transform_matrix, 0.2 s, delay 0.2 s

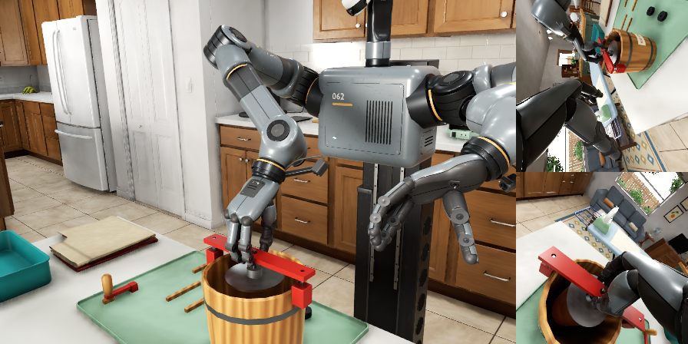R 604 40 230, -1 -2 -100, 100 -3 -1, 26, tips 17 23 123, 25 65 124, 6 65 125, -13 42 57. L 585 331 319, 69 15 -71, -21 98 0, 96, tips 17 13 122, 29 -106 123, 6 -107 125, -18 -107 121. Camera 1134 516 576, -73 -63 -26, -65 76 -3
right matrix: 0.031 0.999 -0.010 0.604 0.999 -0.032 -0.021 0.040 -0.022 -0.009 -1.000 0.230; gripper: 0.026; thumb: 0.017 0.023 0.123; index: 0.025 0.065 0.124; middle: 0.006 0.065 0.125; ring: -0.013 0.042 0.057
left matrix: -0.694 -0.208 0.689 0.585 -0.148 0.978 0.146 0.331 -0.705 0.000 -0.710 0.319; gripper: 0.096; thumb: 0.017 0.013 0.122; index: 0.029 -0.106 0.123; middle: 0.006 -0.107 0.125; ring: -0.018 -0.107 0.121

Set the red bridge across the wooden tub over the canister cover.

right matrix: 0.032 0.999 -0.011 0.606 0.999 -0.032 -0.022 0.039 -0.022 -0.010 -1.000 0.230; gripper: 0.011; thumb: 0.019 0.050 0.115; index: 0.024 0.051 0.120; middle: 0.006 0.052 0.119; ring: -0.013 0.041 0.058
left matrix: -0.693 -0.208 0.690 0.584 -0.147 0.978 0.147 0.331 -0.706 0.000 -0.708 0.320; index: 0.029 -0.106 0.124
